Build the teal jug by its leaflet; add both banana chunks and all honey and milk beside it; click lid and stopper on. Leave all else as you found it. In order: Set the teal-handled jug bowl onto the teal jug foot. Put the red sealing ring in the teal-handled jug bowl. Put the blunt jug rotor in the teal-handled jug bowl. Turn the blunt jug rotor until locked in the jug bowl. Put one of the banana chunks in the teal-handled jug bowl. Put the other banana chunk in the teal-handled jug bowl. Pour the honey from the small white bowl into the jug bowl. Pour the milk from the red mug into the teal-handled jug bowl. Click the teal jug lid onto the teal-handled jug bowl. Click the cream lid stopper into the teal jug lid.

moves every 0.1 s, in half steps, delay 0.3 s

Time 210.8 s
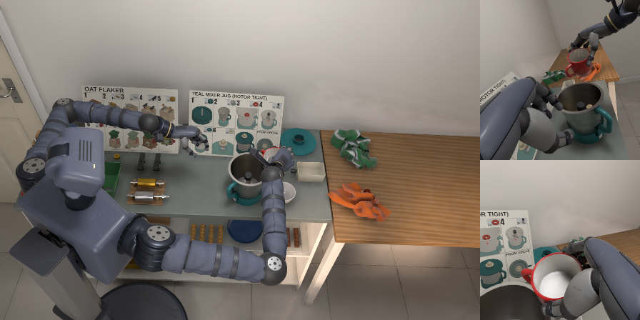C551 R545801489484583554571472565077t514503624i521594625m504596625r487592621l473591608e532775367 L475801496547585475414537465020t515478624i515428625m506457574r490460566l479461560e352771515

hold
R496498498500500496500
R494500499500500491500
R487502498502500483500
R483502498501500476500
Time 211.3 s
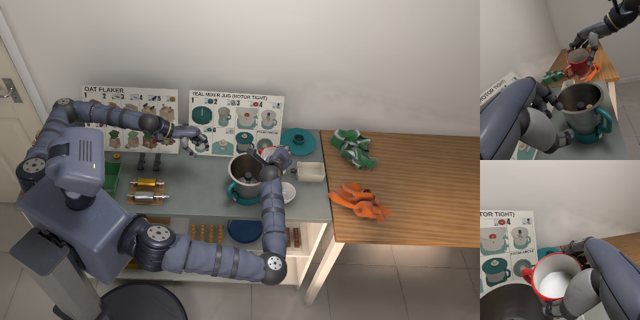C551 R543800490483583553569471567077t514503624i521594625m504596625r487592621l473591608e532775367 L475801496547585475414537465020t515478624i515428625m506457574r490460566l479461560e352771515

R479504496501500471500
R477504497502500470500
R476506499502500470500
R478506500502500470500
R479508498502500470500
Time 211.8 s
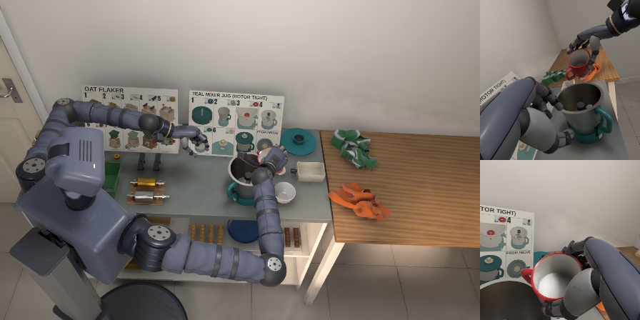C551 R541802490495584554564461567077t514503624i521594625m504596625r487592621l473591608e532777367 L475801496547585475414537465020t515478624i515428625m506457574r490460566l479461560e352771515

R479510496501500471500
R481508497500500473500
R483508498502500474500
R487508498501500476500
R491508500501500476500
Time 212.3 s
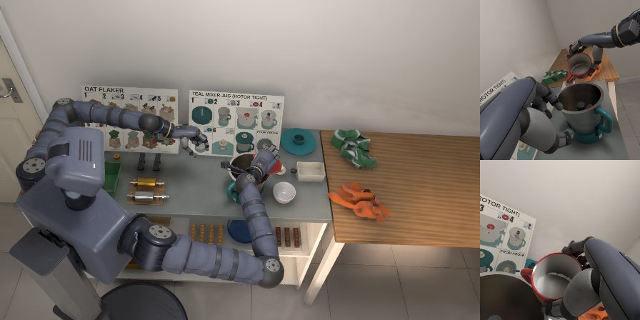C551 R535805489522581555549442566077t514503624i521594625m504596625r487591621l473591608e531782367 L475801496547585475414537465020t515478624i515428625m506457574r490460566l479461560e352771515

R494508499500500478500e498508504
R495508497502500479500e498506504
R496506498502500479500
R494508499499500479500
R496508500500500478500
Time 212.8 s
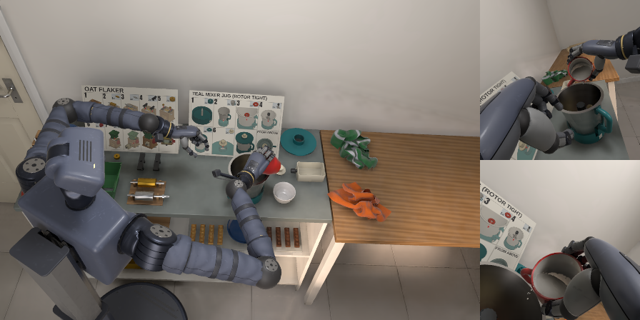C551 R533807489539574555534433565077t515503625i521594625m504596625r487591621l473591608e530786369 L475801496547585475414537465020t515478624i515428625m506457574r490460566l479461560e352771515

R496506500502500479500
R495506497502500479500
R495506497502500479500
R494504499502500479500
R492504498499500479500
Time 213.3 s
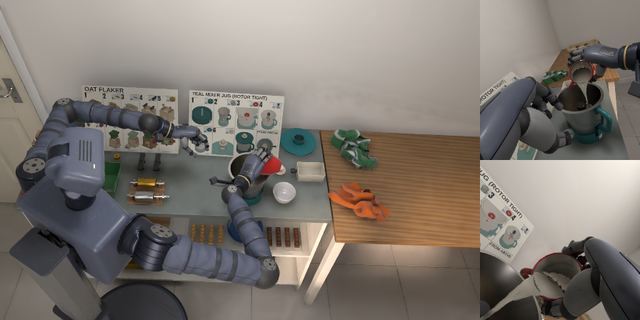C551 R533810490553563556520426565077t515503625i521594625m504596625r487591622l473591608e529790370 L475801496547585475414537465020t515478624i515428625m506457574r490460566l479461560e352771515

R494504499499500479500
R494504499502500479500
R494506499502500479500t501554486m501483499r502492500
R494506499500500478500
R492502498501500476500
